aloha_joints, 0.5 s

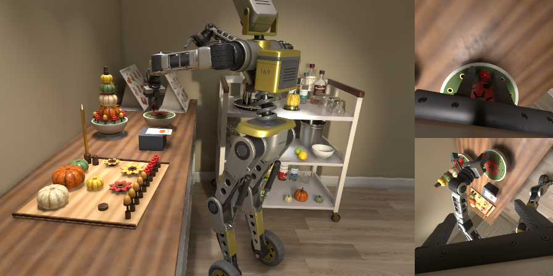R joints 87 26 -57 53 -65 96 -134, 557 -97 395, -12 75 -65, -26 -65 -71, 110. L joints 80 17 -97 50 85 -66 20, 617 144 107, 18 -5 -98, -26 -97 0, 32. Torso joints 439. Base. Camera -742 1089 520, 66 -67 -34, -71 -71 4
[1.393, 0.305, -1.685, 0.879, 1.480, -1.154, 0.347, 0.29, 1.511, 0.447, -0.994, 0.922, -1.127, 1.667, -2.331, 1.00, 0.439, 0.000, 0.000, 0.000]

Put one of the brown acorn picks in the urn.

[1.436, 0.341, -1.669, 0.948, 1.480, -1.202, 0.373, 0.29, 1.510, 0.447, -0.994, 0.923, -1.127, 1.667, -2.331, 1.00, 0.439, 0.000, 0.000, 0.000]
